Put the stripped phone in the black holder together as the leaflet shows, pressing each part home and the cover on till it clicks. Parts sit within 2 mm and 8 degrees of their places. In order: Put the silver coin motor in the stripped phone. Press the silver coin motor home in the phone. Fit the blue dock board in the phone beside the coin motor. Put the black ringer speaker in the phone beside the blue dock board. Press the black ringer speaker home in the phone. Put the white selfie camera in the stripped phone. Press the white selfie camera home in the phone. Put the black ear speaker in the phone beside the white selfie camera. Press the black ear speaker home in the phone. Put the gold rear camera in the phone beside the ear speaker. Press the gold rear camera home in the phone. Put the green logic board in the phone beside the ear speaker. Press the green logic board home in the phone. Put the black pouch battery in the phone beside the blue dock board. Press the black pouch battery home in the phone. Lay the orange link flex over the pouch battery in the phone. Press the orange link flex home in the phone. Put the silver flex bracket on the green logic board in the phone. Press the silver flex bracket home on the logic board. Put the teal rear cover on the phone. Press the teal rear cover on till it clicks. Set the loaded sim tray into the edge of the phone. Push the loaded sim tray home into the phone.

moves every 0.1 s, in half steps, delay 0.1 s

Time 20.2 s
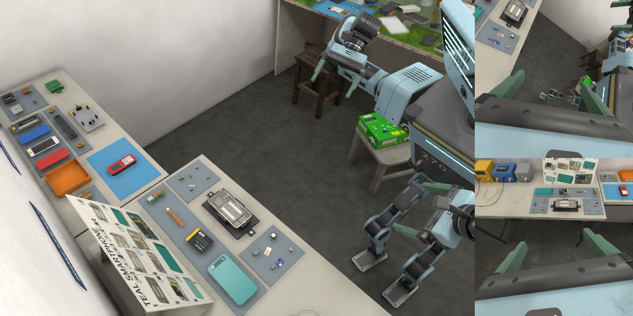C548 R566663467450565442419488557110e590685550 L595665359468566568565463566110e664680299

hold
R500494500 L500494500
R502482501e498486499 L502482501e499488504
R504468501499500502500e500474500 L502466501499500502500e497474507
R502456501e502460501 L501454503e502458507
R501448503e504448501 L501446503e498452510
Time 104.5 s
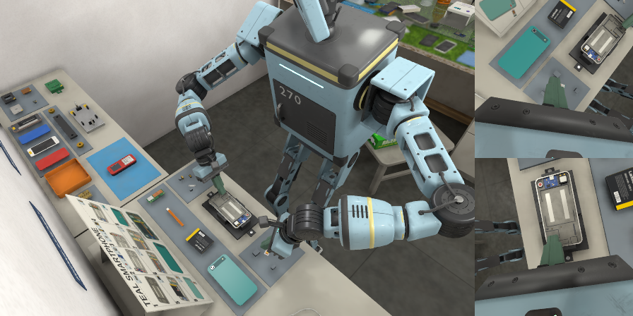C548 R479736421533588465427500432000e447694517 L511723364453587516532500595000e611657350

R500504500
R500510500
R500514500
R500516500
R499520502
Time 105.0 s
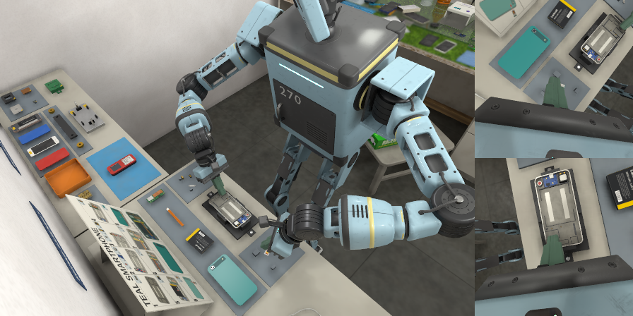C548 R479737422533588464427500432000e447694517 L511723365453587516532500595000e611656350

R500524500
R500526500
hold
hold
hold
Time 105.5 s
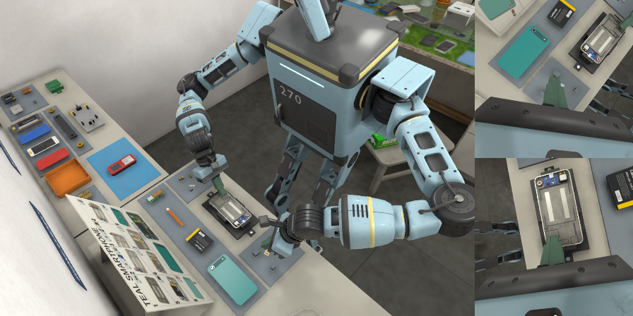C548 R479738422533587464427499432000e448695517 L511723365453587516532500595000e611657350

R500526500
R500516500
R500498500
R500490500
R500490500
hold
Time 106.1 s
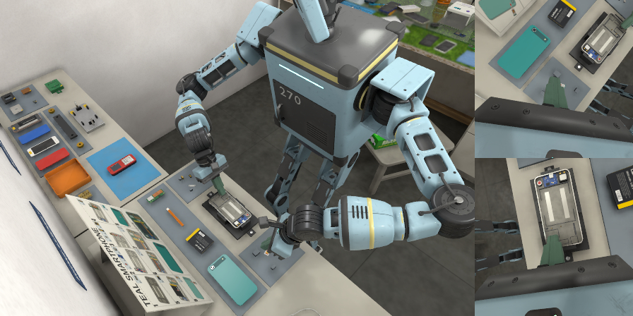C548 R479736421533588465427500432000e447694517 L511723364453587516532500595000e611657350

hold
hold
R495488502500502500523
R491478507500506500500
R484482513500516500500
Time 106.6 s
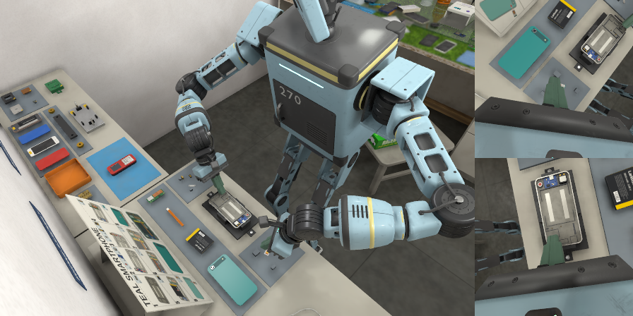C548 R478734422532588464426500433011e446693518 L511723364453587516532500595000e611656350

R477494517501528498500
R473500520498534499500
R473500520498534499500e497496537
R473500520500536500500
R473502520500536500500
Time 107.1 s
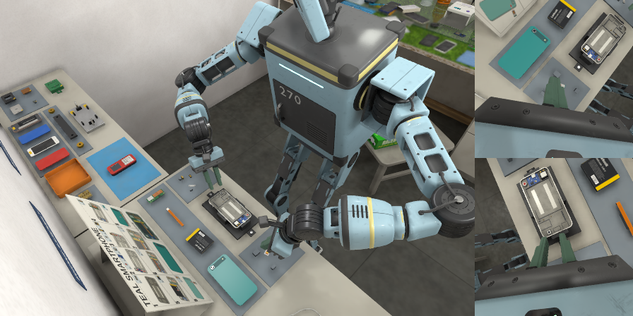C548 R472732427522587456410500455023e445692527 L511723365453587516533500595000e611656350

R473502520500536500500
R471500519498536499500
R473502520498536499500
R473502520500536500500
R473500520500536500500
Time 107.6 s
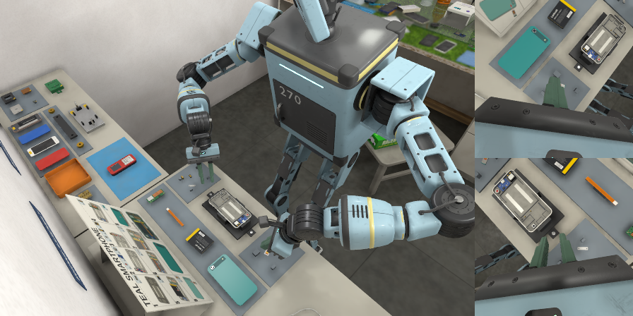C548 R464733432506587451401501488023e446693535 L511723364453587516532500595000e611656350

R473500520500534500500
R473502522500534500500
R473500522500536500500
R473500522500536500500
R473502522499536502500
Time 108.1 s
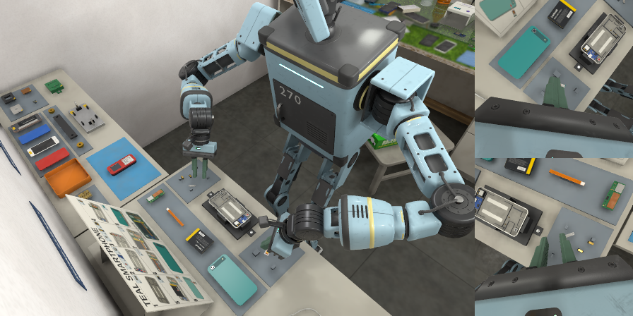C548 R457733438490587452403501522023e448694540 L511723364453587516532500595000e611656350

R473500522499536502500
R474500522500536500500
R473500522500536500500
R473502522500536500500
R476506519499534502500
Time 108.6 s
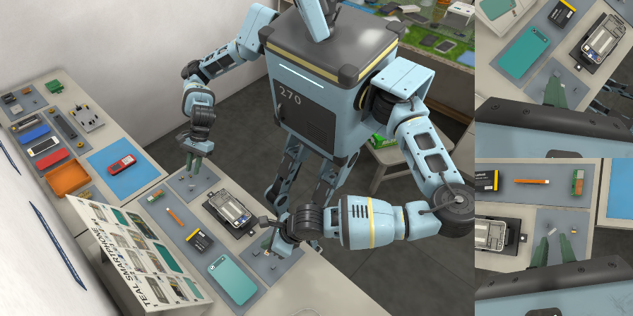C548 R449733444474587458416501554023e450696542 L511723364453587516532500595000e611656350

R480512518499534502500
R487522512500534500500
R493528506500532500500
R497526501500522500500
R500520500500510500500
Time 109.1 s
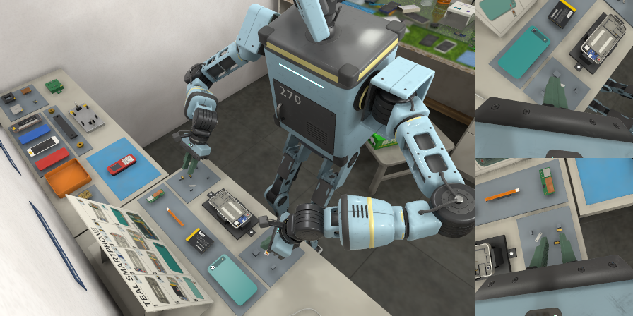C548 R445738447462587468436501577023e453701540 L511723364453587516532500595000e611657350

R499512502
hold
hold
hold
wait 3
R500512500
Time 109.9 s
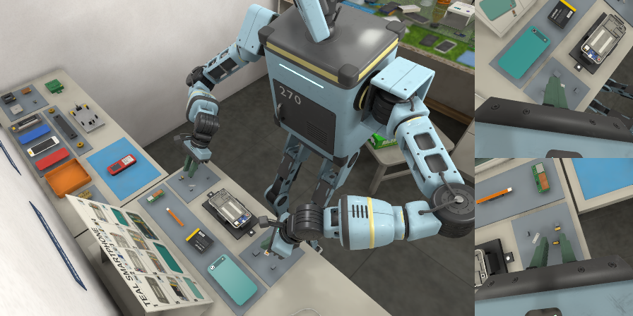C548 R445740447461587469438501579023e453702540 L511723364453587516532500595000e611656350

R500524500499500502500
R500524500
R501514498
R500506500
R500504500
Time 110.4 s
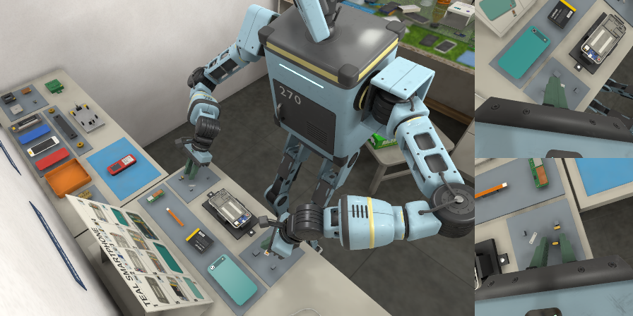C548 R445744447461586468438501579023e455703540 L511723364453587516532500595000e611657350

hold
hold
R500498500500498500488
hold
R500500500500500500500
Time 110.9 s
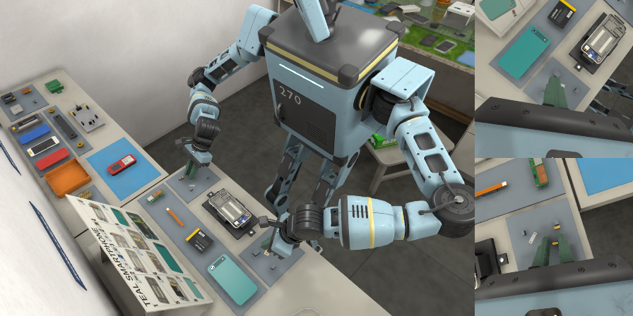C548 R445745447461586468438501578015e455703541 L511723364453587516532500595000e611656350

hold
R500498500
R500486500500500500496e491490496
R500474500500498500500
R501468498500488500500
R501466498500476500500
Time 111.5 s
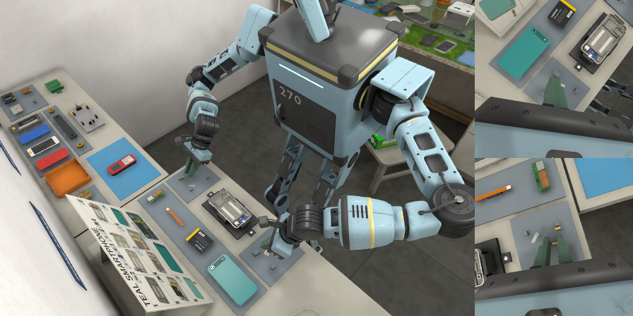C548 R445740447462586467435501576015e452700541 L511723364453587516532500595000e611657350

R505466493500468500500
R513470488500464500500
R518478481500464500500
R521488478501464498500
R524494475501464498500
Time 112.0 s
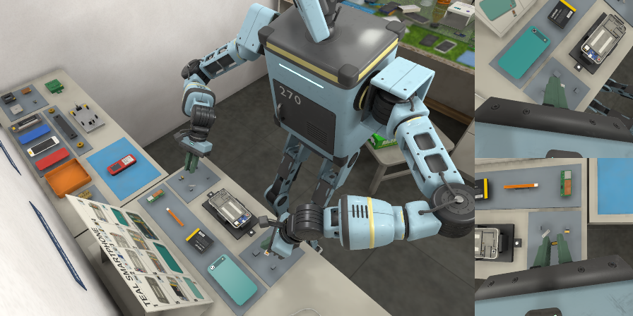C548 R449733443475586456414500551015e449695543 L511723364453587516532500595000e611657350

R525498473500464500500
R528500472500464500500
R527500474500464500500
R527500474500464500500
R525500473500464500500
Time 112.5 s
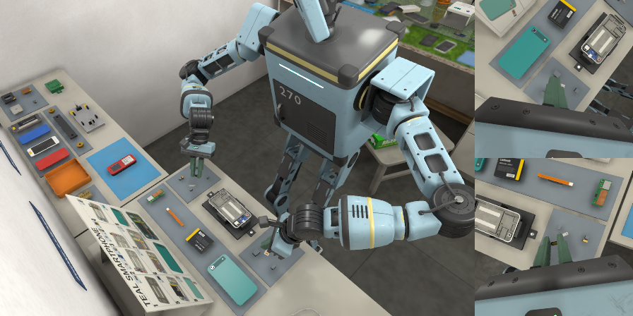C548 R456733436491586450402500519015e447694539 L511723364453587516532500595000e611657350

R527500474500464500500
R527502474500464500500
R527500474500464500500
R526500476500464500500
R526500476500464500500
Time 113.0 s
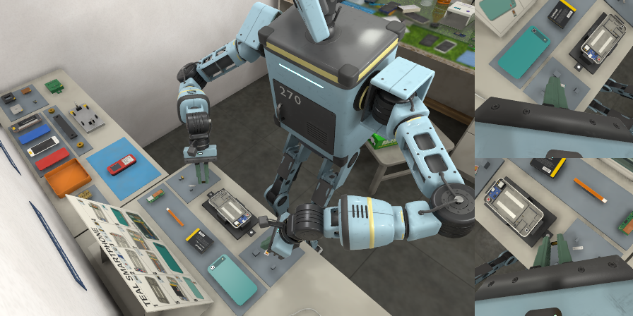C548 R464733429508586450401500484015e446693532 L511723364453587516532500595000e611657350

R526500476501464498500e492490469
R524498475500464500500
R526500476500464500500
R528502476500464500500
R526500476500464500500
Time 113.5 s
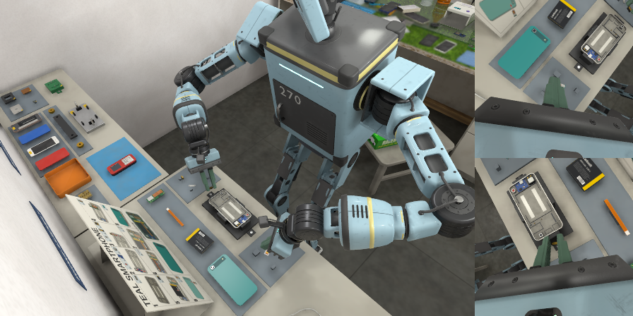C548 R471733422524586455413500452015e445692523 L511723364453587516532500595000e611657350

R524500477500464500500
R523504479500468500500
R516512487500478500500
R506518496500490500500
hold
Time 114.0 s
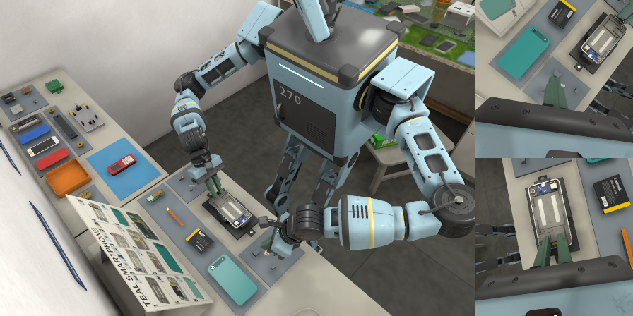C548 R476735418534586463427500432015e446692515 L511723364453587516532500595000e611657350

hold
R498500499500500500500
hold
R500500500
hold
hold
